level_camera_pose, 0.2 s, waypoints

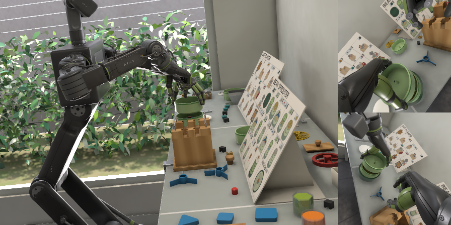R -8 369 1603, 0 100 1, 80 -1 60, 24, tips 15 20 125, 15 74 126, 6 44 74, -10 40 66, -21 39 60. L 22 440 1772, -1 100 0, -92 -1 40, 96, tips 15 16 120, 21 -110 121, 5 -109 125, -12 -106 122, -28 -103 103. Base. Camera 583, -3 26 97, 99 13 0
R498592651500600501580499560024t500500500i500500500m500500500r500500500l500500500 L506610693499600500408499540096t500500500i500500500m500500500r500500500l500500500 B500500500

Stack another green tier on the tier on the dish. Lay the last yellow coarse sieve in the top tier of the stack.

Ri501500500 L505613693499600500408499540095t498492502i499505502m501509501r500503501
